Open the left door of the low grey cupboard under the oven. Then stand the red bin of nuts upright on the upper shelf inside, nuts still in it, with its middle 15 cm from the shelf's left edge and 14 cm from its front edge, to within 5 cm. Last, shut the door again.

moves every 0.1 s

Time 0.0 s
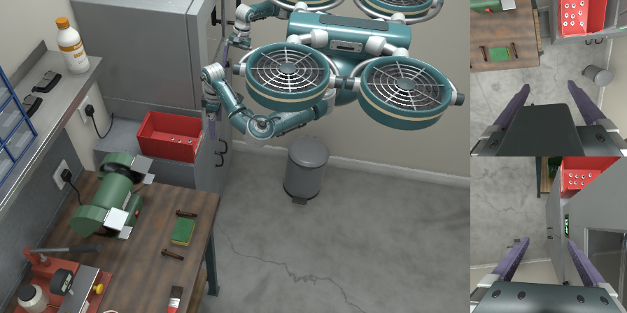C550 R495763586483597483407490536080e546719632 L480754495500600500522500598080e512714455

R500500500500500500495 L500500500500500500496
R500501502499502501500 L500504506501501502500
R500502504497504502486 L501509516503503504488e501499498
R500503507495507504500 L501517529505506507500e501502499
R499504510493511505486 L501523539507508510480
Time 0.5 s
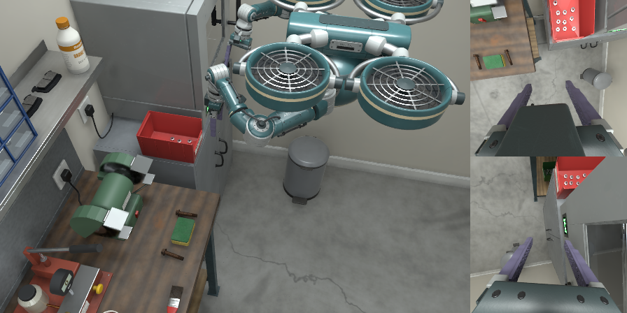C550 R495764588477595479411488543062e549720634 L480759503493600505527497596067e513714454

R500505513491513506500 L502528547508509512500
R500504514491513507489 L502529549509510513489
R501503515491513507500 L502529549509510513500
R501503517490514507489 L502529550510510514492
R501502517490514507500 L502529550510510514500
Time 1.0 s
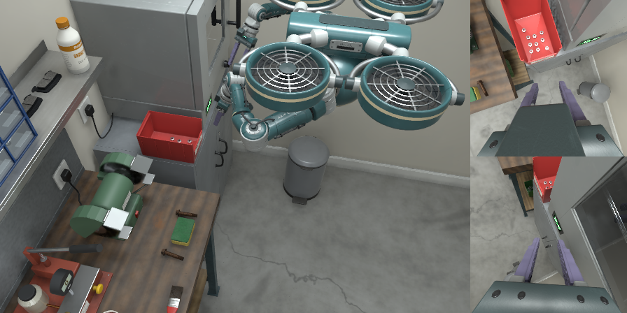C550 R495766596460587471426488566036e564723641 L481774528472593523545491589044e510724460

R501502517491514507492 L503529550509510514491
R502502517491514507500 L503528550509510515500
R502502518490514507500 L503527550509510515497
R502502517490513506500 L502527549509510514500
R502502518491513506500 L502527550509510514500e505527525
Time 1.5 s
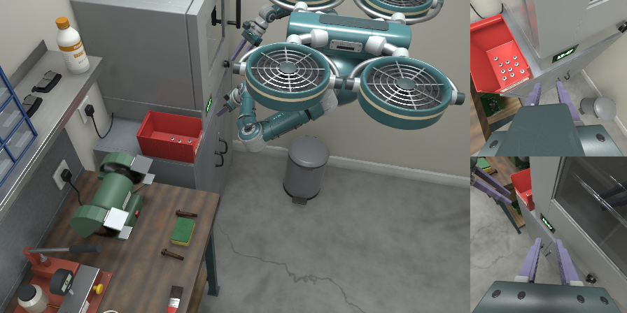C550 R496767605443576469446493584029e580720645 L482789554457579543562492578032e510739472

R502502517491513506500 L502527549509510515500e508527526
R502502516491513506500 L502526549509510515500e512527527
R502502512493510505500 L504526548509510514500e515527528
R502502509495507504500 L504525546508510513500
R501501505497504502500 L504521537507509511500
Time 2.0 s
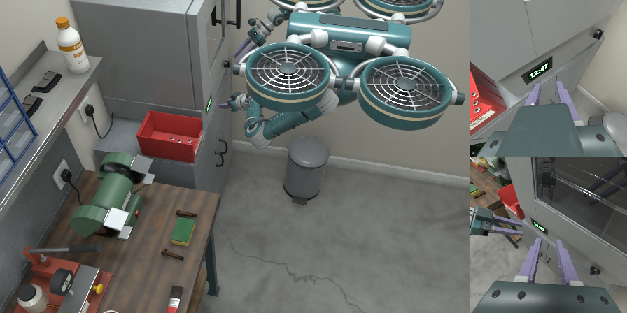C550 R497768612431567472462500592029e590716645 L485802579450560563577497564032e517752486

L503515526505506508500
L501510514503503505500
hold
L499501500
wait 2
R500501500 L499501500
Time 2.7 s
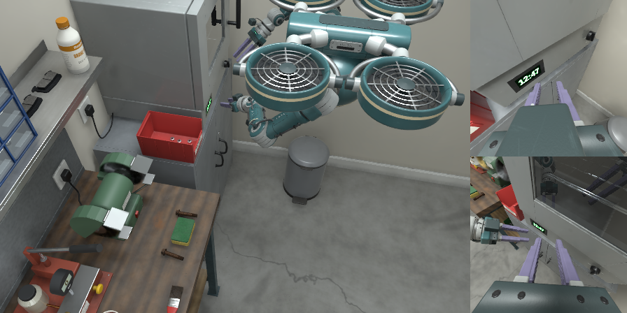C550 R497768612431567472463500593029e590715645 L485805585449554567580500561032e521757492

R500503500e500503500 L499503500e499502501
R500507500e501507500 L500507500e499506500
R500510500e501511500 L500510500e499510500
R500513500e501513500 L500513500e499513500
R500516500e501516500 L500516500e500516500
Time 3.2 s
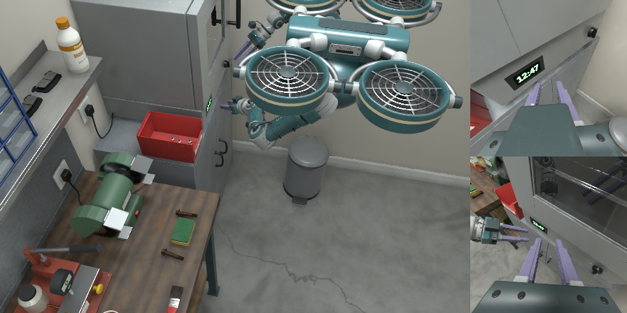C550 R497772612431567472462500593029e590719645 L485809585449554567579500561032e521760492

R500520500e500519500 L500520500e500519500
R500523500e500522500 L500523500e501522500
R500525500e500523500 L500526500e502524501
R500526500e500523500 L500526500e502524501
R500524500e500522500 L500524500e501522500
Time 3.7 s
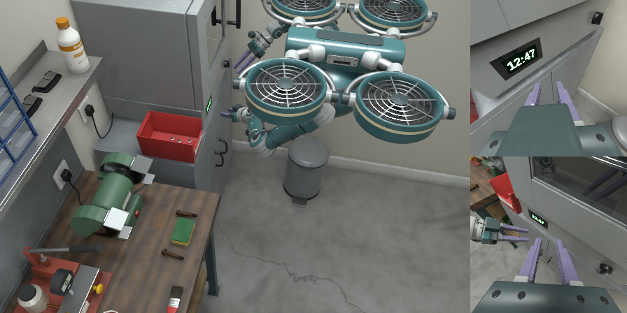C550 R497784612431567472462500593029e590731645 L485822585449554567579500561032e521772492

R500521500e500521500 L500521500e500521500
R500520500e501521500 L500520500e500521500
R500520500e501520500 L500520500e500521500
R500522500e500521500 L500521500e500521500
R500520500e500520500 L500520500e499520500
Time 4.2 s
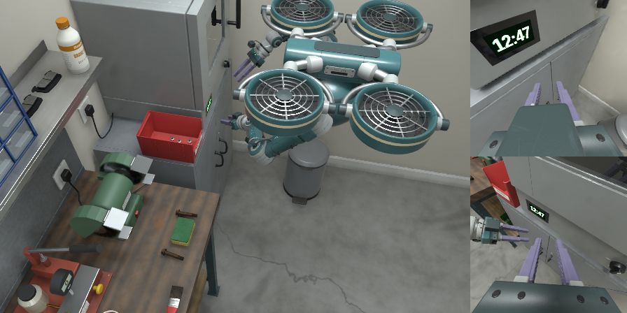C550 R497795612431567472462500593029e590742645 L485833585449554567579500561032e521783492

R500521500e500521500 L500521500e500521500
R500520500e501521500 L500521500e500521500
R500522500e500521500 L500522500e500522500
R501522500e501521500 L500521500e500521500
R500521500e501521500 L500521500e500521500
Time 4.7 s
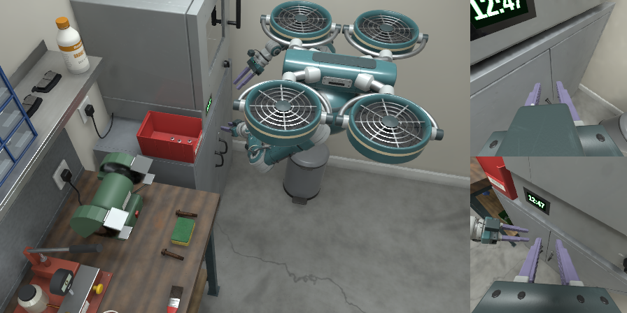C550 R497807612431566472462500593029e590753645 L485844585449554567579500561032e521794492

R500520500e500521500 L500520500e499520500
R500521500e500521500 L500521500e500521500
R500522500e500521500 L500522500e500522500
R500522500e500522500 L501522500e500522500
R500520500e500521500 L500520500e499521500
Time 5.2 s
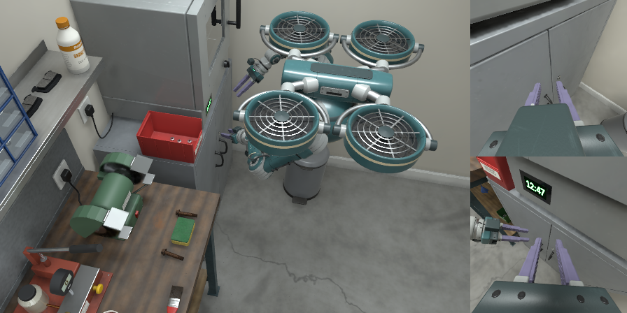C550 R497818612431566472462500593029e590764645 L485855585449554567579500561032e521805492

R500522500e500522500 L500522500e500522500
R500522500e500522500 L500522500e500522500
R500521500e500522500 L500521500e500522500
R500522500e500522500 L500522500e500522500
R500522500e500522500 L500522500e500522500
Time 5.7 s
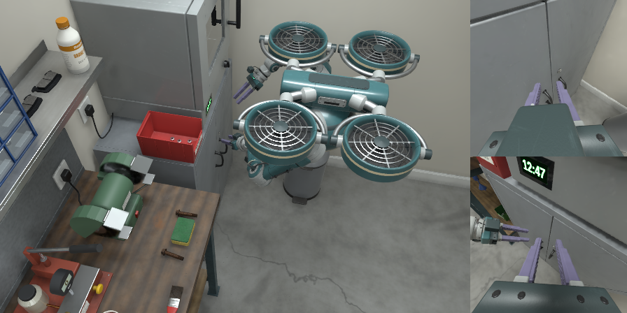C550 R497829612431567472462500593029e590775645 L485866585449554567579500561032e521816492

R500522500e500522500 L500523500e500522500
R500522500e500522500 L500522500e500522500
R500522500e500522500 L500521500e500522500
R500521500e500521500 L500521500e500521500
R500521500e500521500 L500521500e500521500
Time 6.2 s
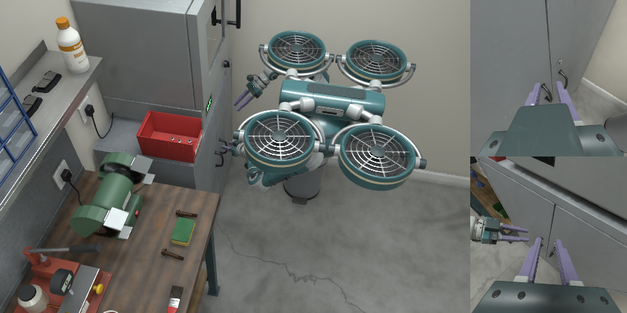C550 R497841612431567472462500593029e590787645 L485878585449554567579500561032e521828492

R500521500e500521500 L500521500e500521500
R500521500e500521500 L500520500e500521500
R500521500e500521500 L500521500e500521500
R500521500e500521500 L500521500e500521500
R500521500e500521500 L500522500e500521500
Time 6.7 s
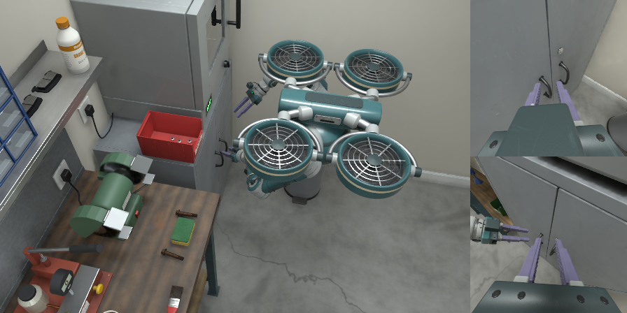C550 R497852612431567472462500593029e590798645 L485889585449554567579500561032e521839492

R500521500e500520500 L500521500e500520500
R500520500e500520500 L500520500e500520500
R500520500e501520500 L500520500e500520500
R500519500e501520500 L500519500e499520500
R500518500e501520500 L500518500e498520499
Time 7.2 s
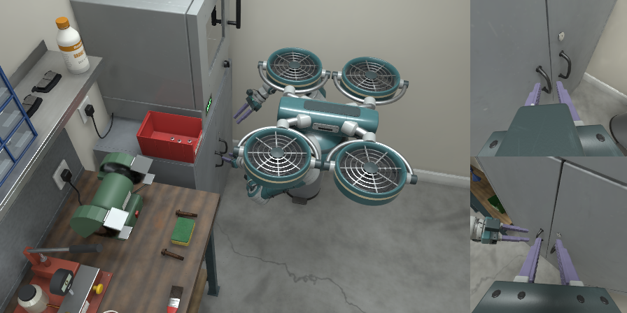C550 R497862612431567472462500593029e590808645 L485899585449554567579500561032e521849492

R500515500e502519500 L500515500e497519498
R500511500e501514500 L500511500e498514499
R500508500e500509500 L500508500e499508500
Le500504500
hold
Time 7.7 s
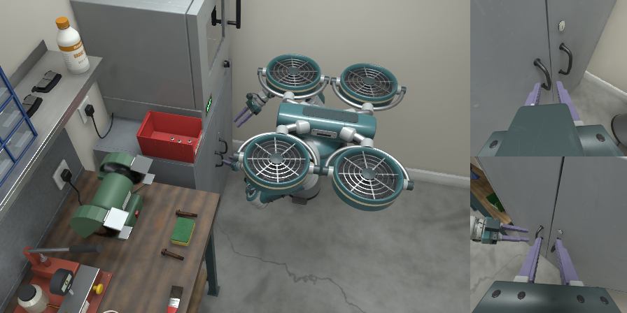C550 R497867612431567472462500593029e590815645 L485905585449554567579500561032e520856492

hold
hold
L495507506499499500500
L489513513
L484518520499498499500
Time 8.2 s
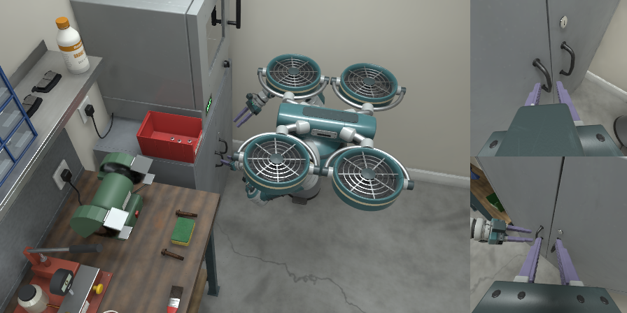C550 R497867612431567472463500593029e590815645 L482908588448555566579500562032e521856496

L483520522499497499500
L485517519499497499500
L490512513499498499500
L495507506499499499500
L498502502
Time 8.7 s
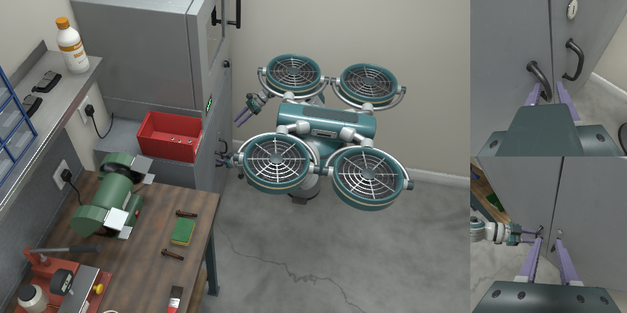C550 R497867612431567472462500593029e590815645 L477915596447557563577500564032e526855512

hold
L500500500500500500468
hold
hold
hold
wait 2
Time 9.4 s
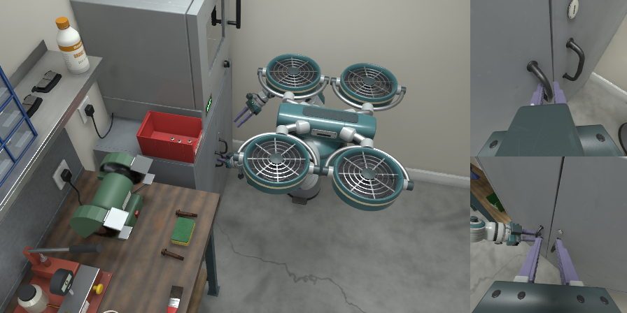C550 R497867612431567472462500593029e590815645 L476915596447557563577500564014e526854512

hold
hold
L501500499
L507500496
L516500493
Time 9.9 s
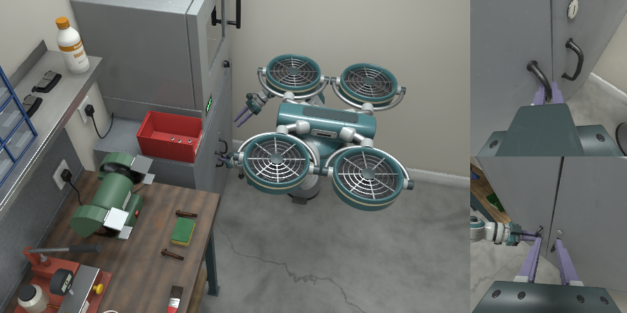C550 R497867612431567472462500593029e590815645 L478915595448557564577498564012e526855510

L527500487499501503500
L538500481
L544500474500502503500e509516463
L544500470500502503500e510514462
L539500468500502504500e512512462
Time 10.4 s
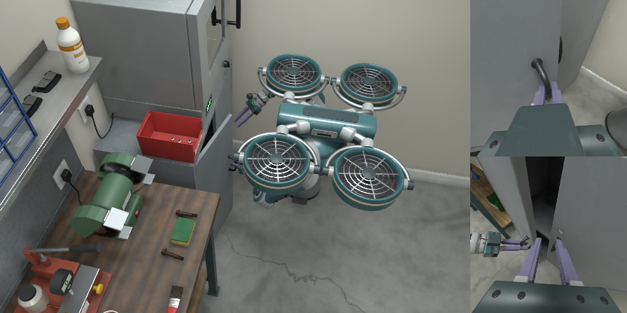C550 R498867612431567472462500593029e590815645 L496915585450557566579497562012e528862494

L536500466499503504500
L534500463499503503500
L532500460499503502500
L529500459499504502500
L524500460498504501500
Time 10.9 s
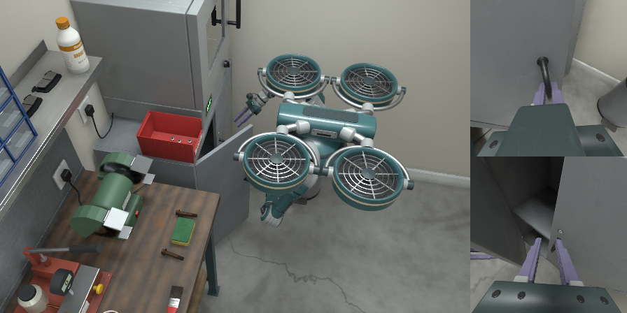C550 R497867612431567472462500593029e590815645 L515914566454556569583499556011e535864472

L517500468498503501500e506492472
L510500478e503493482
L504500489500500500500e502497491
hold
hold
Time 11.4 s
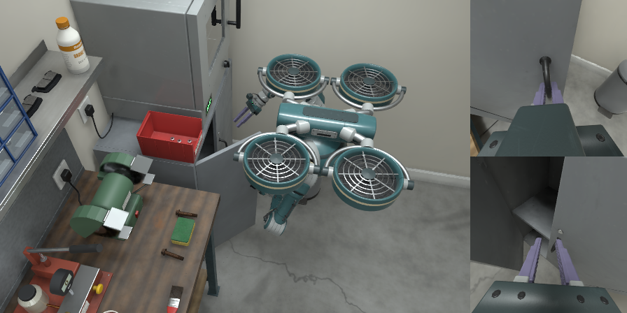C550 R497867612431567472462500593029e590815645 L521914557457557570585500553011e537861463

hold
hold
R499497500e500497500 L498501499e502498501
R499494500e500493500 Le503496502
R499491500e500490500 Le504493503
R499488499e500488500 Le504491504
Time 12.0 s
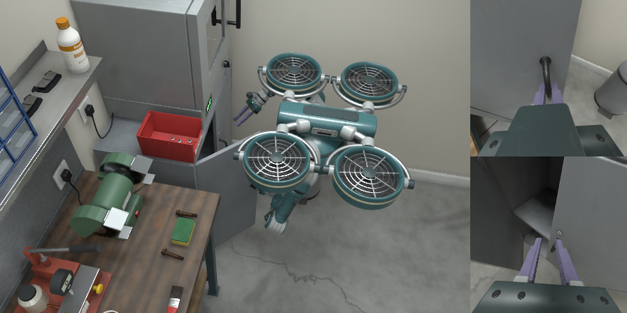C550 R497865612431567472462500593029e590812645 L520914557456556570585500553011e538860464

R500485499e501485500 Le505489505
R500483499e501482500 Le505488506
R499481500e500481500 Le506487507
R499479500e500479500 Le507486508
R499479500e500479500 Le507485509
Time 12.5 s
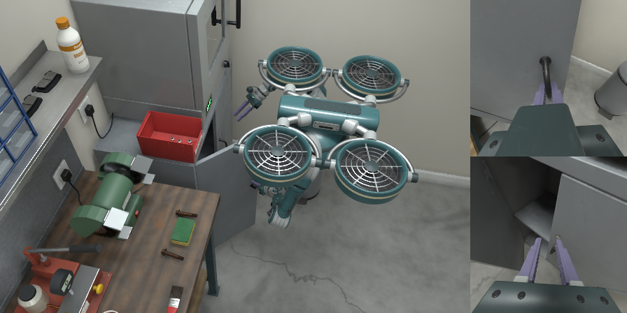C550 R497856612431567472463500593029e590803645 L520914557456555571585500553011e541853467

R499478500e500478500 Le506484510
R499479499e500478500 Le506484511
R499479499e500478500 Le507484511
R499480499e500480500 Le506485511
R499481500e501482500 Le505487511
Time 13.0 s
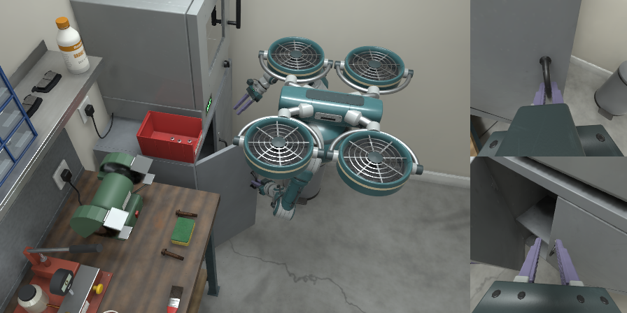C550 R497845612431567472462500593029e590792645 L520914557456555571585500553011e545845472

R500484500e501484500 Le504488510
R499487500e500486500 L499501498e503489509
R499489499e500489500 Le501491508
R499492499e500492500
R500495500
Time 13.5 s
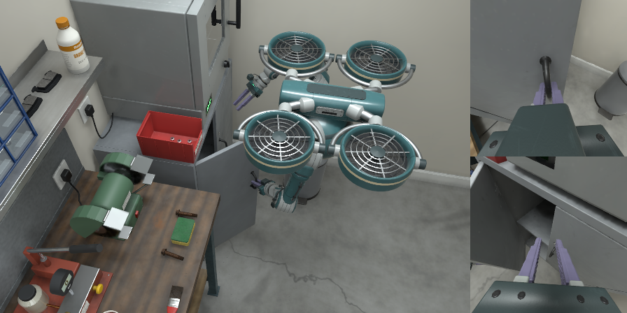C550 R497838612431567472462500593029e590785645 L521914557456555571585500553011e547840477

hold
hold
hold
R494495492502500501500 L501500492498501499500
R488491483504500502500 L504500484
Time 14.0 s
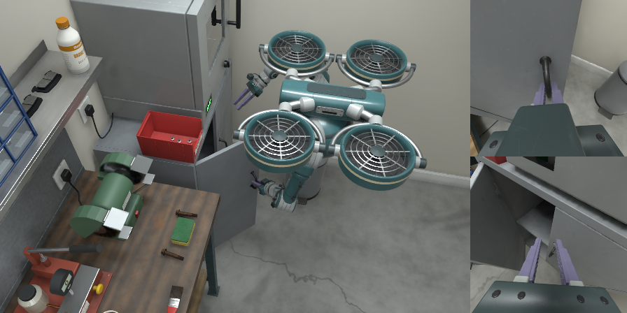C550 R497837611431567473462499593029e590785645 L521914556457556570585500553011e547840476

R481488472506500502500 L507500474498503499500
R475487466507500501500 L509500468498503499500
R471489461506502499500 L508500463498504499500
R471494458505504497500 L507499461498504499500
R474498456503506496500 L505499459498504498500
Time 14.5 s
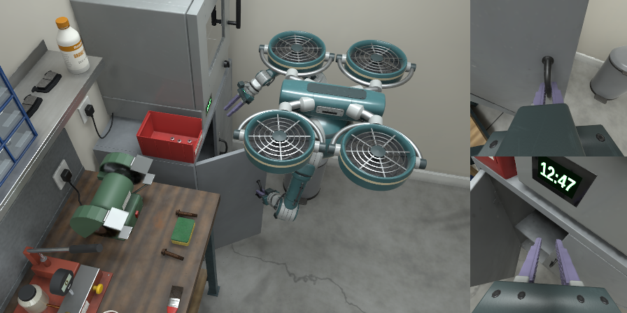C550 R485832594431570481464490593029e567796641 L527915540463559572589501545011e546835463

R477499454502508495500 L503499459498504498500
R483497452500511495500 L501499459498505498500
R489493451499514496500 L499499459497505497500
R492483454498516499500 L496499458497505497500
R493474458498516503500e460487454 L494499458497505497500
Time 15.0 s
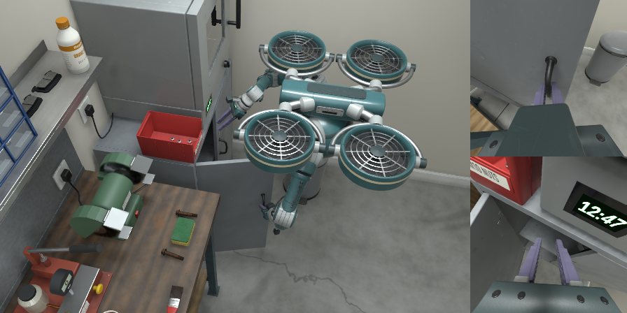C550 R477829570433574496484492598029e539801620 L529915519472562573594502534011e542827452

R490465465497516506500e467473459 L493499462497505497500
R487459471497515508500e473461462 L492499468497504497500
R484455477498514510500e480454467 L492499477498502497500
R482453482498513511500e487453469 L493499484498501497515
R481453486498512511500e492467470 L495498491
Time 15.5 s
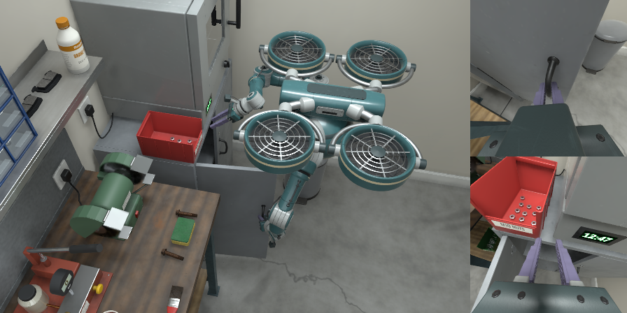C550 R470808556424564512512495599029e526782601 L527915505480565573597502525011e538821449

R481456489498510510500e495484472
R485468492498507508500e496499476
R490478495499504505500 L498499499
R496489498499502503500
hold
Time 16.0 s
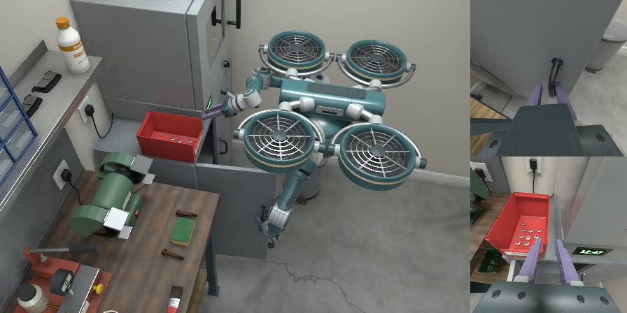C550 R464793552419555520524500597029e524777591 L526914504480566573597501526026e537820449

hold
hold
hold
hold
R493506501500500498500 L502496495
R485514503500500496500e500501500 L503490489
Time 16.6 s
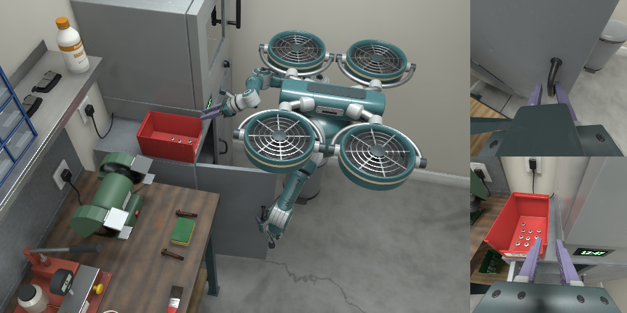C550 R462794552420556520524500597029e524778591 L526913503480566573597500526026e537820448

R479520504499500495500e500498500 L504483481
R475523505499499494500e500497499 L505479477500499500496
R474524505498499494500 L505478474500498501500
R475524505498499494500 L503479473500496502489
R480520503499499495500 L496481479500494503500
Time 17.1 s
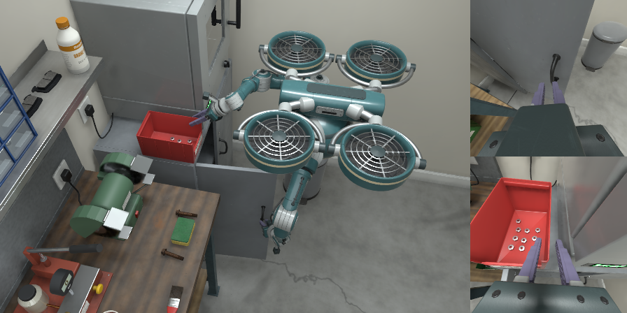C550 R449806555426565518524500597029e524779590 L528903490476566571595502530015e540809439

R485514502499499496471 L489482488501493503494
R492508501 L481482500502491502500
L476482511504490501491
R500500500 L475483521505489500500
L475483527506488500500
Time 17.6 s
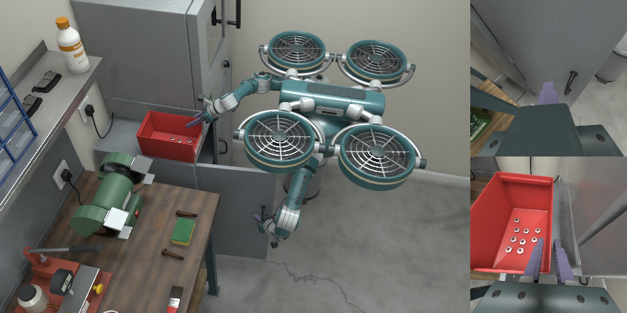C550 R447809555428567517523500597016e524780587 L517894494462562569589502546000e542804436

L478486527506489501500
L482488525505491501500
L487492518504493501500
L491494511503496501500
L495497505502498501500
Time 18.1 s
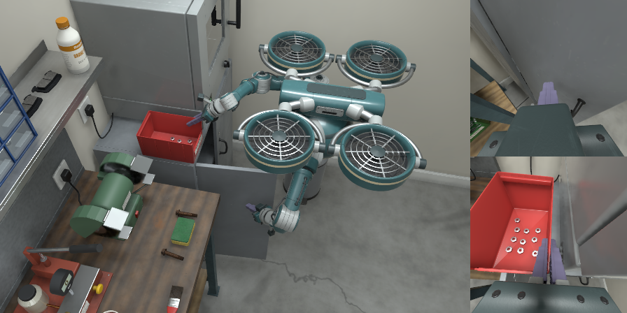C550 R447809555428567516523501597004e524780588 L510889504453556568582500557000e541806437

hold
L500500500
L500500500
R500499500
R502491500500501502500
R504483498499500503500
R505484496499494502500
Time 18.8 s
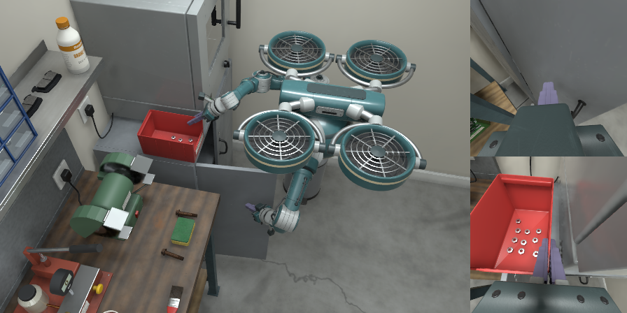C550 R448806555428567516523501597003e524779588 L510889504452556568582499558000e541806437

R505490493499489502500
R507495492499485502500
R509497491499482502500
R509499491499481501500
R509500493499481500500
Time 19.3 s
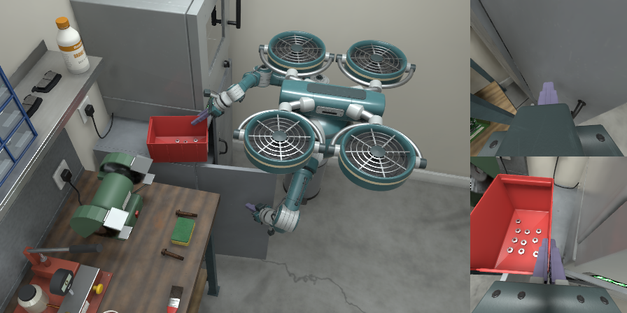C550 R452804551426567495494501600003e525780599 L510889504452556568582499558000e541806437

R510500494499481501500
R512499496499481501500
R513500497499482501500
R513498499499482501500
R514499503499482501500
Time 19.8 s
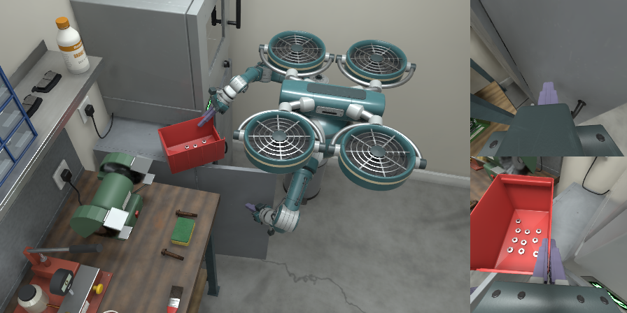C550 R459804549433567469460501591003e529783610 L510889504452556568582499558000e541806437

R515498506499482500500
R517498510499482500500
R519498514499482501500
R521498520499482501500
R523498525499481500500
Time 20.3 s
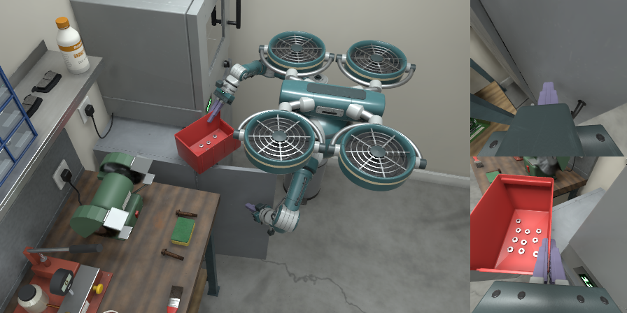C550 R469804555447567448431501572003e536786622 L510889504452556568582499558000e541806437

R525499531499482499500
R527501536498483499500
R529508540498485500500
R529517541499489500500
R527530534
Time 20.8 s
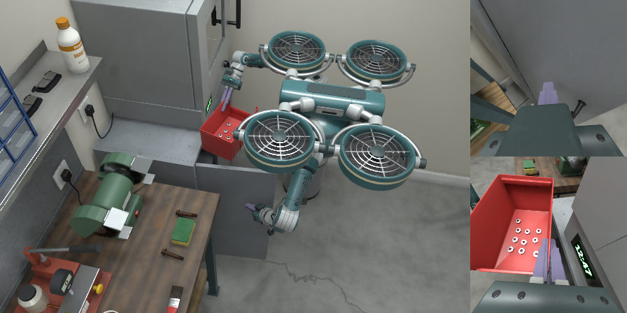C550 R483807574465567434412501548003e549790634 L510889504452556568582499558000e541806437

R523541526499501499500
R520550517499506498500
R517554512499510498500
R513555508499513499500
R509553507498514499500
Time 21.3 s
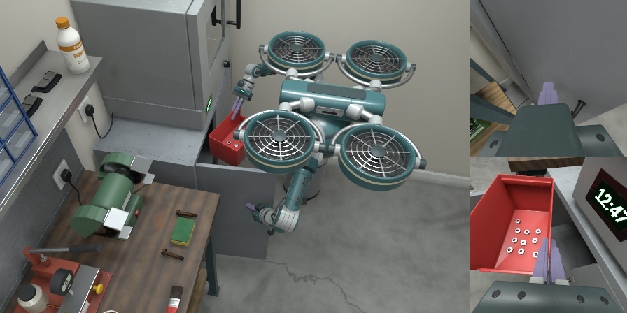C550 R492832583456567440419500559003e569798641 L510889504452556568582499558000e541806437

R507552506498515499500
R505548505499515499500
R504536503498511499500
R502524502498507499500
R500511501498504499500
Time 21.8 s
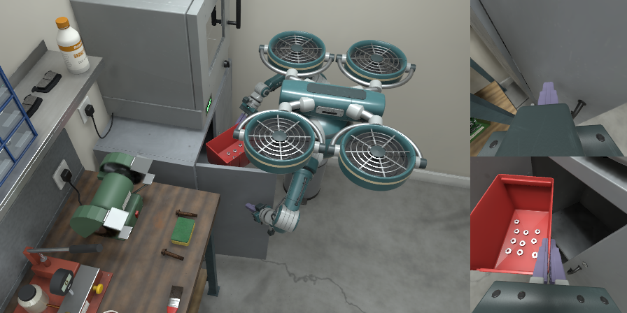C550 R495855585444567451435501576003e576803641 L510889504452556568582499558000e541806437

hold
R500498499
hold
hold
R500499499497500500500
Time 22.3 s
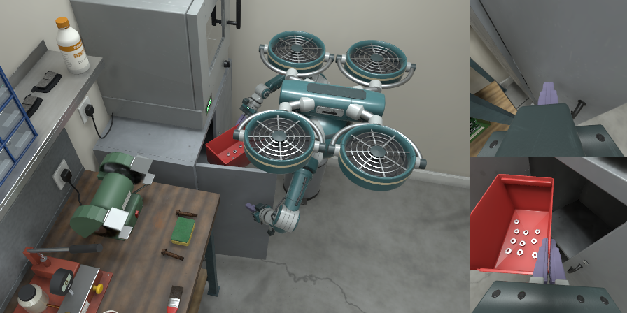C550 R495856586444567452436501577003e576804641 L510889504452556568582499558000e541806437

R500500499 L499501500
R500504500e500503501 L500505500e498505501
R500510500e500509501 L500511501e498511501
R500516499e500516501 L499517501e500518500
R500521499e500521500 L499523500e500522501
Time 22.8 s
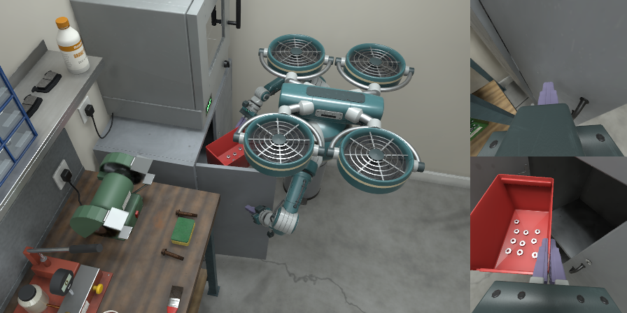C550 R495862586444567451436502577003e576807641 L510895504452556568582500558000e540811437

R500526499e500524499 L500528500e499526502
R500525499e500523499 L500526500e499525502
R500522499e501522500 L500523500e500523501
R500518499e501520500 L500520500e500520499
R500519499e501521501 L499520500e500520499
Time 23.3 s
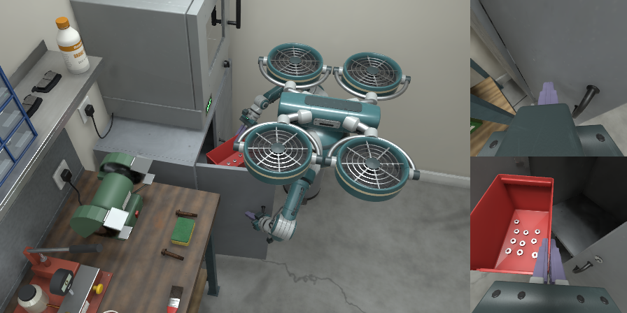C550 R495874586444567451436502577003e576820641 L510907504452555568582499558000e540823438

R500521500e501522500 L499522500e500522500
R500520500e501521500 L500522500e500522500
R500520499e501521500 L500522500e500521500
R500519499e500520500 L499521500e500521500
R500520499e501520500 L499521500e500521500
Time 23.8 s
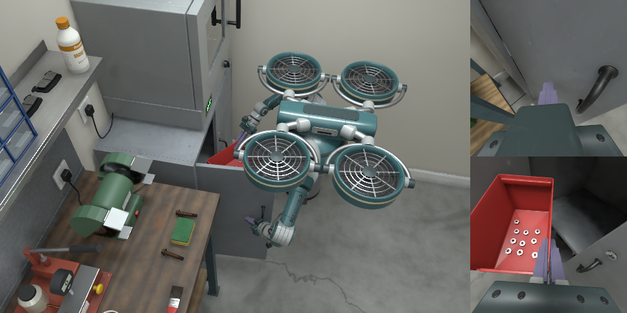C550 R495886586444567451436502577003e576831641 L510919504452555568582499558000e540835438

R500518499e501520501 L500520500e500520499
R500518499e501521501 L500520500e500520499
R500520499e501522500 L500521500e500522499
R500522500e501522500 L500523500e501523500
R500519500e501520501 L500520500e501520499
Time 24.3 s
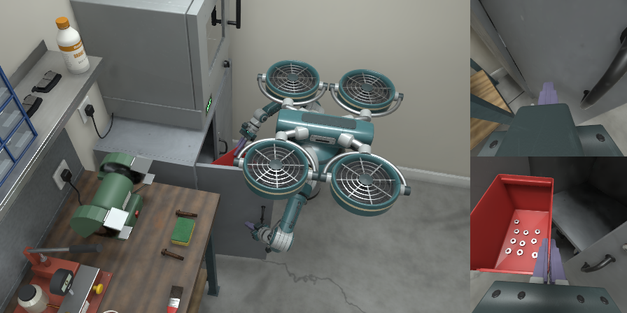C550 R495897586444567451436502577003e576842641 L510930504452556568582499558000e540846438

R500513499e501518501 L499515500e501516497
R500507499e501512501 L499508500e501510497
hold
R500499499498500501500
R500499499
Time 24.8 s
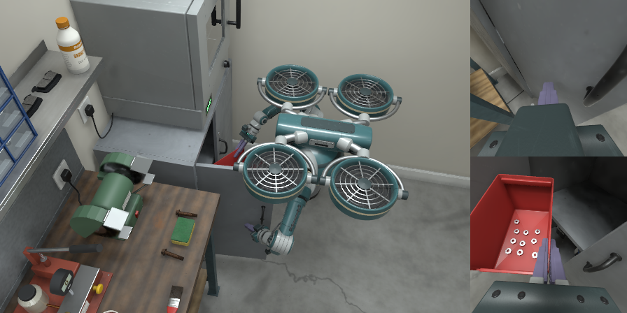C550 R495900585443566451436502577003e576847641 L510933504452555568582500558000e540850437

hold
R500499500
R495500499498502500500
R484502499498505500500
R471504498498509500500
R457505497497514500500
